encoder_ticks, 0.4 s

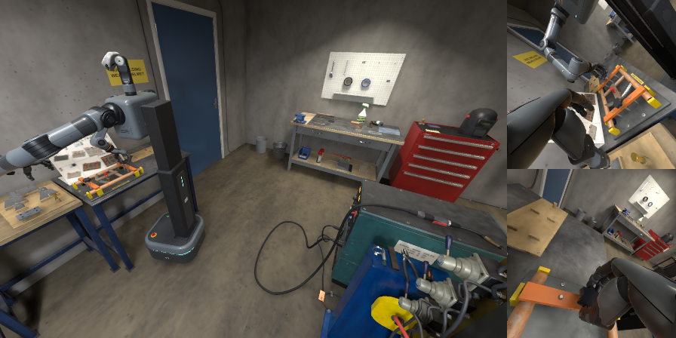R joints 84 18 -116 84 -73 78 25, 326 -36 58, 2 1 -100, -63 -78 -2, 36, tips 17 21 124, 26 73 125, 6 73 125, -14 66 121. L joints 11 80 -33 77 -41 76 51, 465 383 194, 23 -25 -94, 19 96 -21, 80, tips 17 1 124, 28 -95 125, 6 -95 125, -17 -95 121. Torso joints 817. Base. Camera -889 1080 822, 12 -84 -53, -99 -16 3
3001,2253,732,3001,1213,2941,2327,36,17,21,124,26,73,125,6,73,125,-14,66,121,2174,2964,1676,2920,1585,2917,2627,80,17,1,124,28,-95,125,6,-95,125,-17,-95,121,817,0,0,2048

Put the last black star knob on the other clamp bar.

2993,2247,728,2993,1214,2941,2325,21,23,61,108,24,47,117,6,57,120,-14,66,121,2174,2964,1676,2921,1585,2917,2627,80,17,1,124,28,-95,125,6,-95,125,-17,-95,121,817,0,0,2048
